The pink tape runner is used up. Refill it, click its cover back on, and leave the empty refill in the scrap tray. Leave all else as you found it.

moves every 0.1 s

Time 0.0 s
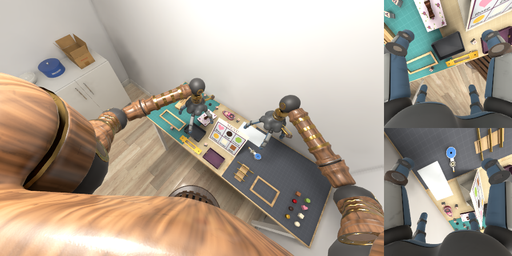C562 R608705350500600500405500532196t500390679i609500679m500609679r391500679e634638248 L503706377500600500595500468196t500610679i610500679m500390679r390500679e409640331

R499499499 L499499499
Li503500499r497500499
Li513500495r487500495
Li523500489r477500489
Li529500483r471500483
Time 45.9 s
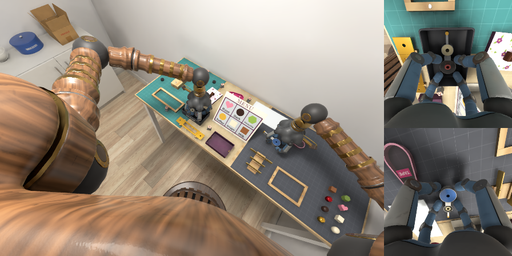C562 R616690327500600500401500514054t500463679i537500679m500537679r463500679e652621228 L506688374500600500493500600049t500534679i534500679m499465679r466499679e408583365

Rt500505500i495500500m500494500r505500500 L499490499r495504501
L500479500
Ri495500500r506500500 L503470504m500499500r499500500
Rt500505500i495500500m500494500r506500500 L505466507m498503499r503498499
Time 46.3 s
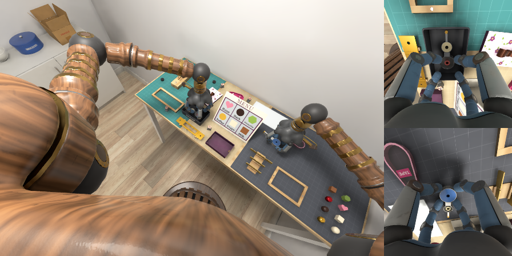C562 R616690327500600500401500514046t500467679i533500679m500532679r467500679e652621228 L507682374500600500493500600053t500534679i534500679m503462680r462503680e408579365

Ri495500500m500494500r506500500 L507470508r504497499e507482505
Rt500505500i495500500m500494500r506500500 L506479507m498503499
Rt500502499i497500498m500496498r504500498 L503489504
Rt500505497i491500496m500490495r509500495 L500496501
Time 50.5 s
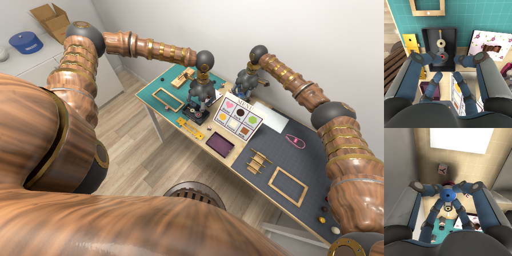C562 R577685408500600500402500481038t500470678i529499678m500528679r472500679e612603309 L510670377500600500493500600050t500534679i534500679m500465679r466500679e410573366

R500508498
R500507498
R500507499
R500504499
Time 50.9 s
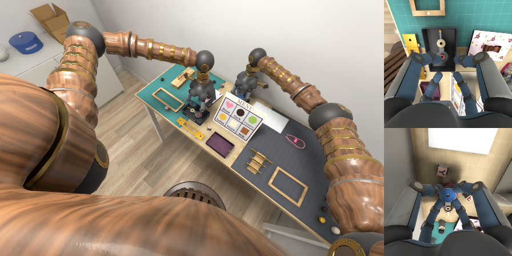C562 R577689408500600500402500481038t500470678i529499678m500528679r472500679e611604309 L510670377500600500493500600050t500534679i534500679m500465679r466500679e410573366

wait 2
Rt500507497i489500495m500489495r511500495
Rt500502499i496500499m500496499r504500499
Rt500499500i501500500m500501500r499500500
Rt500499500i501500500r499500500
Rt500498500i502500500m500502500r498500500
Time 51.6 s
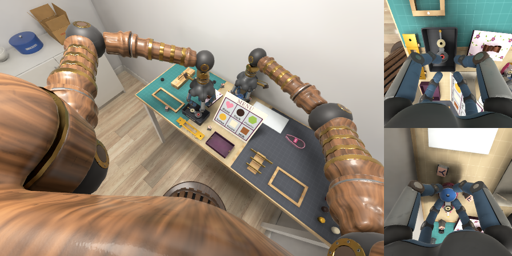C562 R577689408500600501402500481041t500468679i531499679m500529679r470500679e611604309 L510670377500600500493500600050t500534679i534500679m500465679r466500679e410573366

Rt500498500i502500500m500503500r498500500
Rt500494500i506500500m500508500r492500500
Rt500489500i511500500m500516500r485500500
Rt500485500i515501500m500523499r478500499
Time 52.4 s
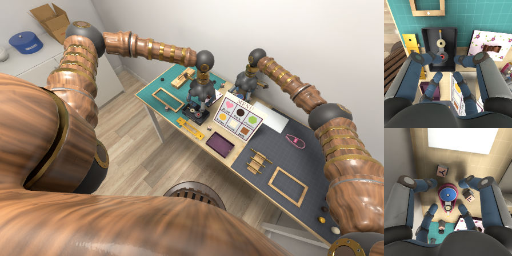C562 R577689408500600500402500481086t500450679i549500679m500556678r445500678e611604309 L510670377500600500493500600050t500534679i534500679m500465679r466500679e410573366

R500487498e500492505
R502475497m500496500e504489503
R508469485500501500500e517490494
R517471471
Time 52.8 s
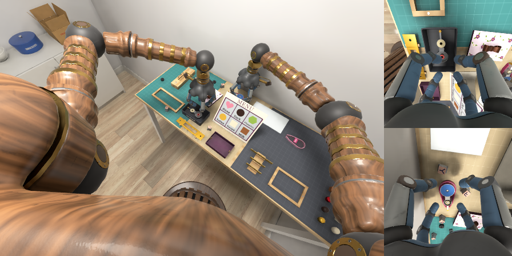C562 R578680405500600501402500482080t500450679i550500679m500550679r450500679e617600307 L510670377500600500493500600050t500534679i534500679m500465679r466500679e410573366

R527483462500502500500
R534494458499503501500 L501499498
R537502457499503501500
R539504459499503500500e530508463
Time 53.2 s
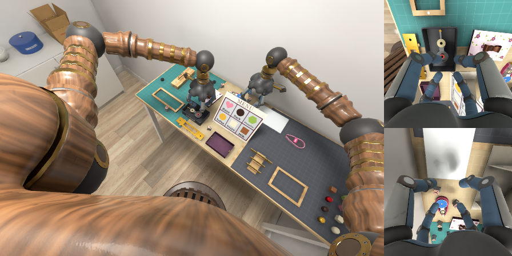C562 R589676391500600501401500485080t500450679i550500679m500550679r450500679e633604292 L510670377500600500493500600050t500534679i534500679m500465679r466500679e409573366

R540503460498503500500e528505463
R539501460498503501500e526505462
R539501460499503501500e524505461
R539500460
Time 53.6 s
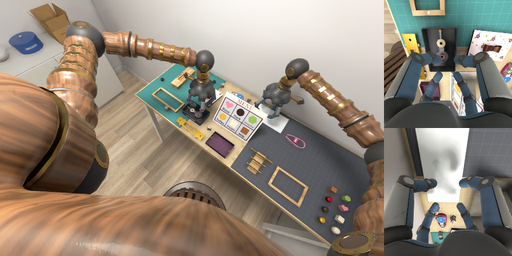C562 R606677374500600501401500489080t500450679i550500679m500550679r450500679e646606273 L510670377500600500493500600050t500534679i534500679m500465679r466500679e409573366

R538499459499501500500
R537498459499501500500
R536497459499502500500
R536497458e515497459
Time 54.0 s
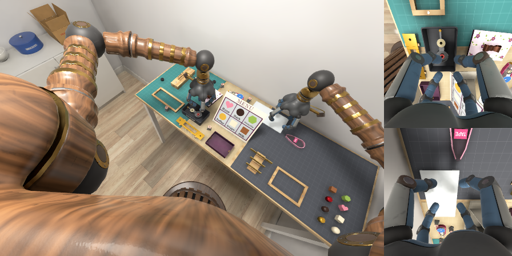C562 R625676354499600501400500492080t500450679i550500679m500550679r450500679e654608253 L510670377500600500493500600050t500534679i534500679m500465679r466500679e409573366

R535497458e513495459
R534497458e510496459
R533499458
R532503460499501500500
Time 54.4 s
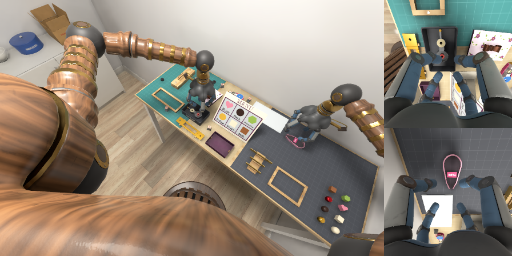C562 R639676338499600501400499492080t500450679i550500679m500550679r450500679e659607232 L510670377500600500493500600050t500534679i534500679m500465679r466500679e409573367

R522509471
R512513483
R504510493 L499500500
hold
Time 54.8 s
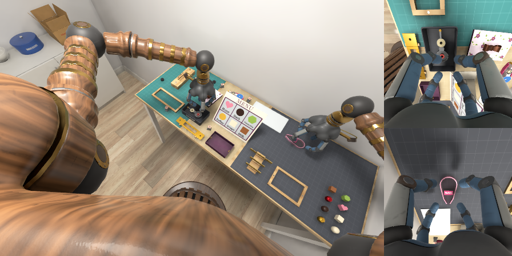C562 R648681327499600500400499493080t500450679i550500679m500550679r450500679e658609223 L510670378500600500493500600050t500534679i534500679m500465679r466500679e409573367

hold
hold
R497506499500500499500
R497514499
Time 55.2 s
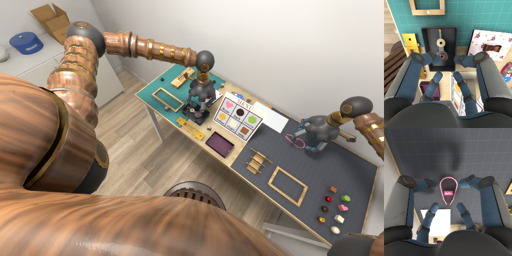C562 R648681327499600500400499493080t500450679i550500679m500550679r450500679e658609223 L510670378500600500493500600050t500534679i534500679m500465679r466500679e409573367

R497518499500501499500
R498517499
R498514499
R499511499
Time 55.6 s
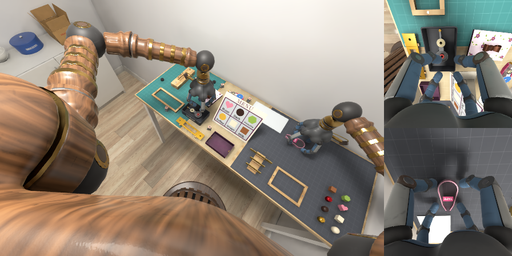C562 R647690327500600500400500494080t500450679i550500679m500550679r450500679e656613223 L510670378500600500493500600050t500534679i534500679m500465679r466500679e409573367

R499506499
hold
hold
Rt500503500i497500500m500498500r503500500
Rt500505500i495500500m500495500r505500500
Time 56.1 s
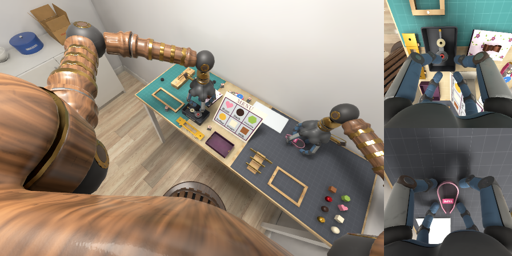C562 R647692327500600500400500494078t500452679i549500679m500549679r451500679e656614223 L510670378500600500493500600050t500534679i534500679m500465679r466500679e409573367

Rt500505500i495500500
Rt500505500i495500500m500495500r505500500
Rt500505500i495500500m500495500r505500500
Rt500505500i495500500m500495500r505500500
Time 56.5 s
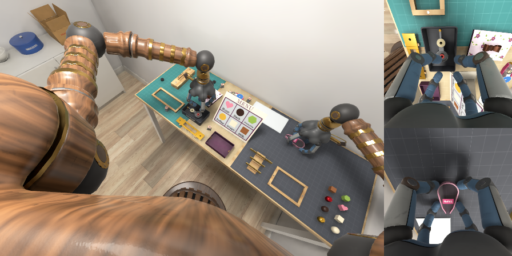C562 R647692327500600500400500494067t500457679i544500679m500544679r457500679e656614223 L510670378500600500493500600050t500534679i534500679m500465679r466500679e409573367

Rt500501500i495500500m500495500r505500500
Rt500503499i496500499m500496499r504500499
Rt500509496i487499495m500487495r513501495
Rt500516494i479499491m500479491r521501491
R499497499t500517493i476499489m500477490r523501490
R499487499m499478491
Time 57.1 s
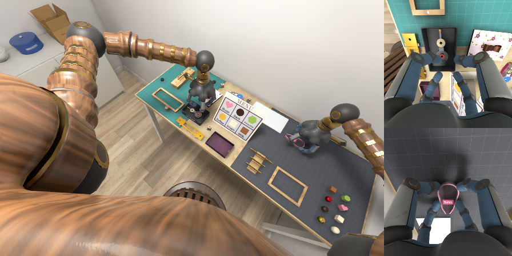C562 R647691327500600500400500494059t500461678i540502678m502540678r461498678e656614223 L510670378500600500493500600050t500534679i534500679m500465679r466500679e409573367

R497475502i478496490m497479491r521503491e507487506
R490468512500499500500i479494491m495480491r520506491
R482467524m494480492
R473475532500499500500
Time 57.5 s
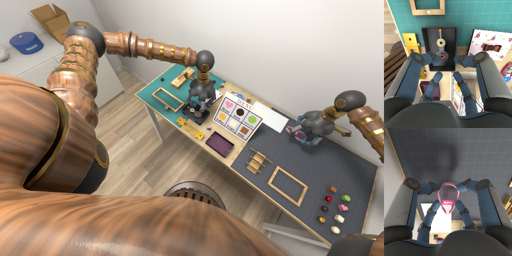C562 R642677334501600500400501493058t500462678i539503678m503539677r462496677e658608229 L510670378500600500493500600050t500534679i534500679m500465679r466500679e409573367

R467484536500498500500i479493492r520508492
R464491537
R463494536500498500500i479492491m493480491r520509491
R462496535e488497546
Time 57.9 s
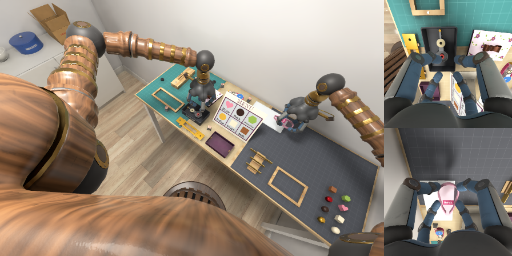C562 R626674350500600499400500490058t500462678i539502678m503539677r461497678e656607248 L510670377500600500493500600050t500534679i534500679m500465679r466500679e409573366

R462497535501498500500e486496546
R462498535501498500500e483498545
R462499535501498500500i478491490m491480491r520509491e481499545
R462500536501497500500e479498544
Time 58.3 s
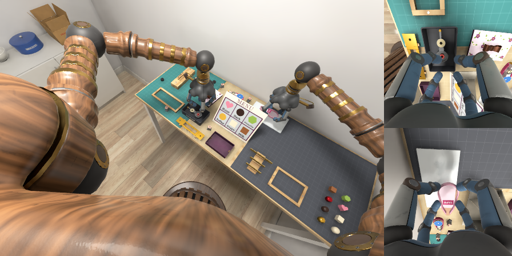C562 R610674366500600499401500487058t500462678i539502678m503539677r461497678e649605267 L510670377500600500493500600050t500534679i534500679m500465679r466500679e409573366

R462501536e476498544
R462501535501498500500i479491491r521510491e473497543
R463501536501498500500e471496542
R464501536501498500500m490479491r521511491e469495541
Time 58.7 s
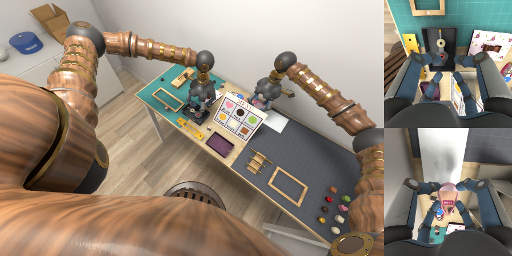C562 R596675381500600499401500484058t500462678i539501678m502540678r461498678e638604286 L510670377500600500493500600050t500534679i534500679m500465679r466500679e409573366

R465502537501498500500e466495540
R466502538501498500500e463494540
R468503539501498500500e460493539
R472506540e457493537
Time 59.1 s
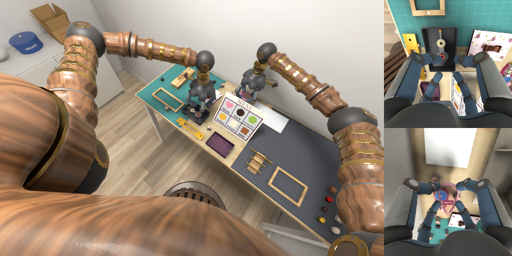C562 R580677400500600498402500481058t500462678i539501678m502540678r461498678e623601303 L510670377500600500493500600050t500534679i534500679m500465679r466500679e410573366

R478510538502499500500i479491491m489479492r521512491e457494533
R488516524
R497519509m488479491
R502513500t500512495i479495491
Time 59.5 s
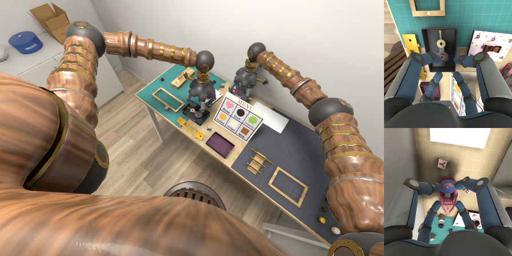C562 R575684409500600499402500481059t500463677i539496678m501541679r460499678e610601311 L510671377500600500493500600050t500534679i534500679m500465679r466500679e410573366

Ri479498491r522511490
hold
hold
Rt501510496i480499492m490476489
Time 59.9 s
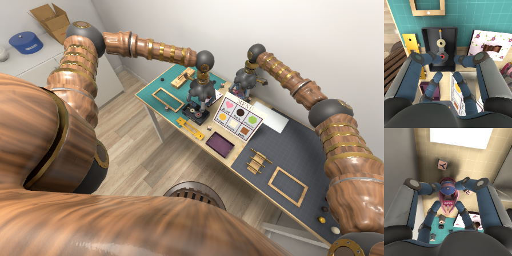C562 R575684409500600500402500481059t500464677i539497678m500542679r460499678e610601311 L510670377500600500493500600050t500534679i534500679m500465679r466500679e410573366

hold
R501499498
R502499498
hold
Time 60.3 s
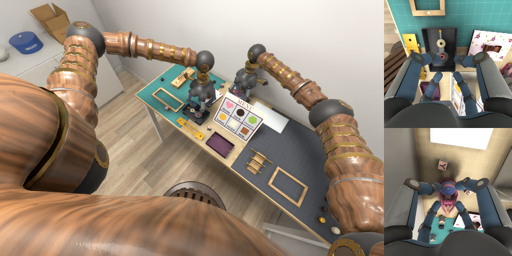C562 R575685409500600500402500481059t500464677i539498678m500542679r460499678e610602311 L510671377500600500493500600050t500534679i534500679m500465679r466500679e410573366

Ri480499492m490476489r522512490
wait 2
R503501497500497502500t501509497i481500493
R505503497500495503500
R505505497501496503500
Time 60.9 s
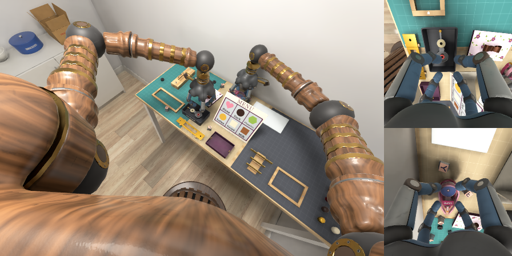C562 R576685409498600500403498478058t500464677i539499678m500542679r460499678e612602310 L510671377500600500493500600050t500534679i534500679m500465679r466500679e410573366

R502506498
R500507498
R500508498
R500507499
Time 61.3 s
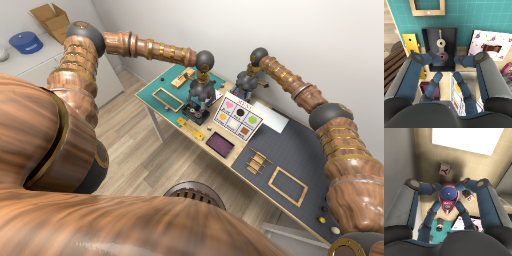C562 R577689409496600501403497475058t500464677i539500678m499542679r460499678e611604309 L510670377500600500493500600050t500534679i534500679m500465679r466500679e410573366

R500507499t501508496i481500492m490475488
R500511498
R500512498
R500511498t500510496i480500492m501476491r522501491
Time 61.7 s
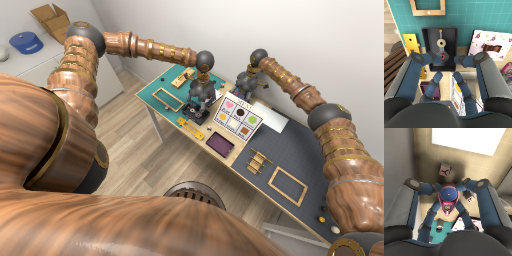C562 R577690410496600501403497475058t500465676i538500677m499543678r460499678e611605310 L510671378500600500493500600050t500534679i534500679m500465679r466500679e410573367

hold
R500505498
R500499498
R500494498
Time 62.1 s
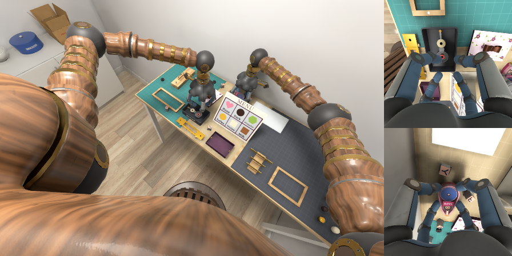C562 R577689409496600501403497475057t500465677i538500677m502541678r461497677e611605310 L510671377500600500493500600050t500534679i534500679m500465679r466500679e410573366

R500490498
R500491498
hold
Rt500511495m497479492r520505492
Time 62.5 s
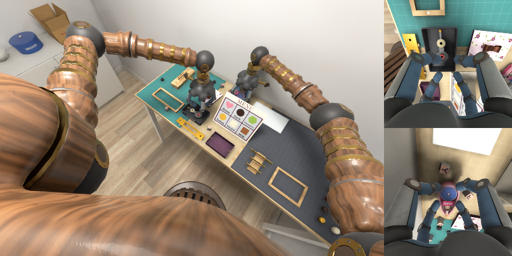C562 R577687409496600501403497475057t500464677i539500678m502541678r461496677e612604309 L510670377500600500493500600050t500534679i534500679m500465679r466500679e410573366

hold
hold
R500502499e495497505
R500504498i479499491m498478491
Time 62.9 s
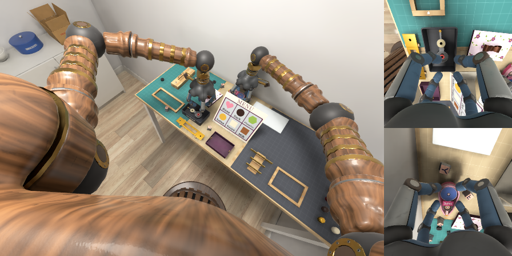C562 R577687409496600500403497475057t500465677i539500678m501541678r461496677e612603309 L510670377500600500493500600050t500534679i534500679m500465679r466500679e410573366

R500504498
R500505498
hold
hold
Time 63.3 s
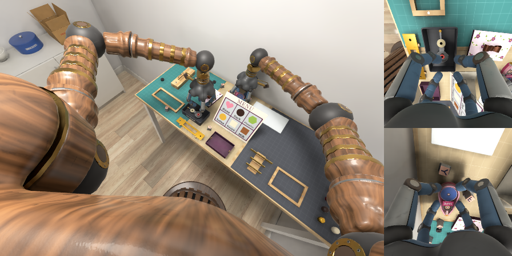C562 R577689409496600500403497475057t500465677i538500677m501541678r461496677e612604309 L510670377500600500493500600050t500534679i534500679m500465679r466500679e410573366

hold
Rt500508497i484499494m498483494r516504495
Rt500503499i494500498m499494498r505502498
Rt500499500i501500500m500501500r499500500
Rt500499500i501500500m500501500
Rt500498500i502500500m500501500r499500500
Rt500498500i502500500m500501500r498500500
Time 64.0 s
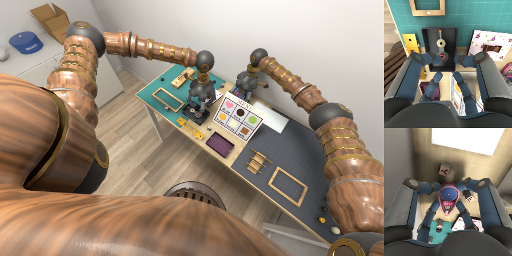C562 R577689409496600500403497475062t500462677i541500678m501544679r458496678e611604309 L510671377500600500493500600050t500534679i534500679m500465679r466500679e410573366

Rt500492500i506500500m500505500r494501500
Rt500488501i510500501m499510500r489502501
Rt500489501m499508500r491503501
Rt500493501m499504500
